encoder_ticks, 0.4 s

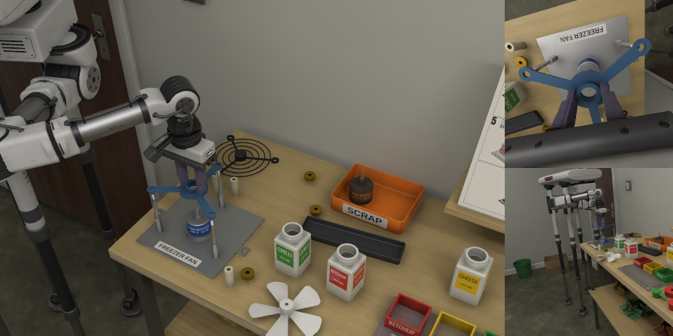R joints 95 97 -78 126 103 -95 -35, 564 -199 149, 0 0 -100, -92 40 0, 35. Torso joints 647. Base. Camera 883 -1124 998, -15 75 -64, 99 16 -5
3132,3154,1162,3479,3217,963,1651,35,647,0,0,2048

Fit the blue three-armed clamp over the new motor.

3133,3123,1117,3493,3167,982,1656,0,647,0,0,2048
